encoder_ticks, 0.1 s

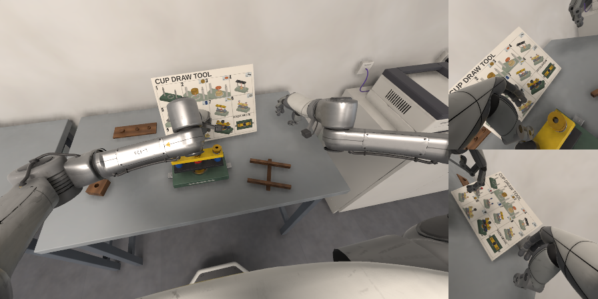R joints 27 78 -57 121 5 -36 64, 609 -348 1040, 36 -8 -93, 86 40 30, 36, tips 14 24 134, 26 76 136, 7 77 135, -11 43 72. L joints 53 27 -68 110 24 -83 70, 602 -37 1010, 0 1 -100, -95 30 0, 52, tips 14 -20 134, 26 -89 136, 7 -89 135, -11 -43 71. Torso joints 864. Base. Camera 129 -19 1554, 59 -12 -80, -20 -98 0
2355,2940,1404,3424,2103,1636,2773,36,14,24,134,26,76,136,7,77,135,-11,43,72,2653,2351,1272,3301,2324,1104,2840,52,14,-20,134,26,-89,136,7,-89,135,-11,-43,71,864,0,0,2048

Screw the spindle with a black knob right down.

2358,2939,1402,3427,2104,1631,2772,36,14,24,134,26,77,136,7,77,135,-11,44,71,2635,2359,1262,3349,2303,1074,2862,60,12,-12,135,26,-89,136,7,-89,135,-11,-43,71,863,0,0,2048
